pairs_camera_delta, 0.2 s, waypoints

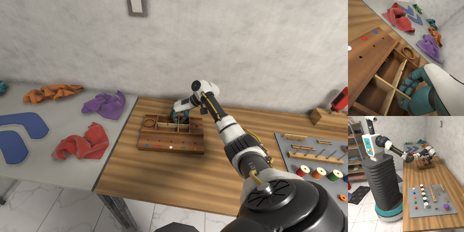R 25 22 848, -11 68 73, -99 -14 -2, 10, tips 15 35 125, 24 59 126, 6 60 125, -10 43 56, -22 41 51. Base. Head -37 43. Camera 1452, 2 -71 -70

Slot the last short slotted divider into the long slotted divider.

position x=+0 y=-10 z=-11 grip=+8 thumb thumb_x=+0 thumb_y=-5 thumb_z=+0 index index_x=+0 index_y=+4 index_z=+0 middle middle_x=+0 middle_y=+3 middle_z=+0 ring ring_x=+0 ring_y=-1 ring_z=+5 little little_x=+0 little_y=-1 little_z=+4 | base forward=+0 left=+1 turn_left=+0.1 | head pan=+0.1 tilt=+0.0
